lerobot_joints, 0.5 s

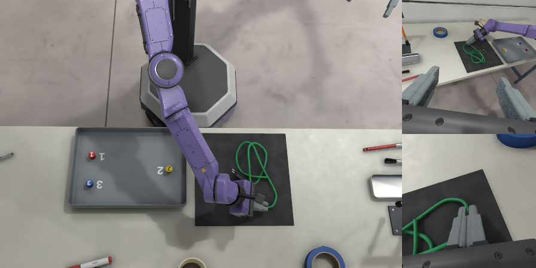R joints 64 39 103 27 116 58 -91, 708 -418 29, 56 44 -70, 61 -79 -1, 4. L joints 143 44 37 101 16 -45 118, 557 93 377, 25 -83 -50, -95 -30 3, 94. Torso joints 824. Camera 716 -772 1242, -23 30 -93, 71 70 5
{"right_j1.pos": 64.1, "right_j2.pos": 39.1, "right_j3.pos": 103.3, "right_j4.pos": 26.9, "right_j5.pos": 115.8, "right_j6.pos": 57.7, "right_j7.pos": -91.2, "right_grip.pos": 4, "left_j1.pos": 143.2, "left_j2.pos": 43.5, "left_j3.pos": 36.5, "left_j4.pos": 100.8, "left_j5.pos": 16.1, "left_j6.pos": -44.5, "left_j7.pos": 117.6, "left_grip.pos": 100, "t1.pos": 823.7}

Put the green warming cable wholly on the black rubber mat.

{"right_j1.pos": 64.4, "right_j2.pos": 38.3, "right_j3.pos": 103.3, "right_j4.pos": 25.2, "right_j5.pos": 115.8, "right_j6.pos": 58.1, "right_j7.pos": -91.9, "right_grip.pos": 0, "left_j1.pos": 143.1, "left_j2.pos": 43.6, "left_j3.pos": 36.5, "left_j4.pos": 100.7, "left_j5.pos": 16.1, "left_j6.pos": -44.6, "left_j7.pos": 117.6, "left_grip.pos": 100, "t1.pos": 823.7}
